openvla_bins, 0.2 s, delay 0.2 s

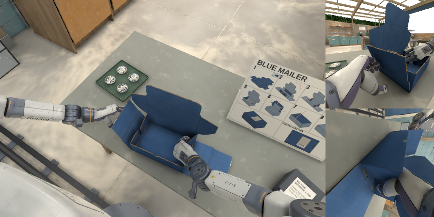R 106 162 898, 37 -21 91, -91 -30 30, 0, tips 13 43 122, 16 56 125, 4 52 125, -12 48 120, -27 50 109. L -159 68 917, 69 60 40, -66 75 0, 54, tips 15 -12 124, 21 -81 125, 4 -81 125, -12 -82 122, -28 -84 109. Base. Camera 1656, -1 -52 -86

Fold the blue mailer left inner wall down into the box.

128 128 128 128 128 128 1 128 128 128 128 128 128 128 128 128 128 128 128 128 128 128 134 127 121 147 149 137 142 128 128 128 128 129 129 128 128 128 128 128 128 128 128 128 128 128 128
